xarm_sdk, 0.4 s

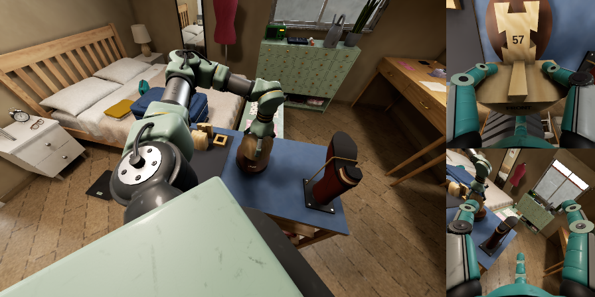R 462 -170 489, 43 90 -7, 90 -43 6, 142, tips 0 -82 147, 71 41 147, -71 41 147. L 427 357 198, -1 -1 -100, 97 -24 -1, 80, tips 0 49 147, 41 -29 147, -39 -21 148. Base. Head 58 49. Camera 67 66 687, 35 56 -76, 85 -53 0
right.set_servo_cartesian([461.8, -169.7, 488.9, 138.6, -84.5, 105.8])
right.set_gripper_position(850)
right.move_thumb(0.0, -81.8, 146.7)
right.move_index(70.7, 40.8, 146.7)
right.move_middle(-70.7, 40.8, 146.7)
left.set_servo_cartesian([427.0, 356.7, 197.6, -179.6, 0.9, 76.0])
left.set_gripper_position(476)
left.move_thumb(0.0, 48.8, 146.6)
left.move_index(40.8, -28.6, 146.5)
left.move_middle(-39.3, -21.3, 148.1)
base.move(0.0, 0.0, 0.0)
head.move(57.7, 48.9)

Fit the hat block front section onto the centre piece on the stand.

right.set_servo_cartesian([461.8, -169.6, 489.0, 138.9, -84.6, 105.5])
left.set_servo_cartesian([426.9, 356.5, 140.6, -179.6, 1.0, 75.9])
left.set_gripper_position(387)
left.move_thumb(0.0, 42.4, 145.9)
left.move_index(28.6, -28.5, 145.3)
left.move_middle(-20.2, -11.8, 143.9)
base.move(0.2, -0.2, 0.0)
